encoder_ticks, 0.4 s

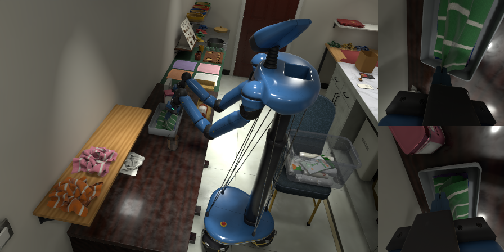R joints 6 33 94 6 -103 77, 673 -258 136, 40 6 -91, -90 -15 -41, 3. L joints -27 34 91 -15 -105 -61, 630 -1 136, 41 7 -91, -90 -14 -42, 3. Torso joints 690. Base. Camera 76 1583 1247, 19 -80 -57, -96 -29 7
2120,2423,3114,2119,874,2924,3,1743,2435,3089,1882,856,1357,3,690,0,0,2048

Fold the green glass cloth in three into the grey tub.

2102,2520,2893,2090,918,2929,5,1787,2521,2888,1944,906,1349,5,690,0,0,2048
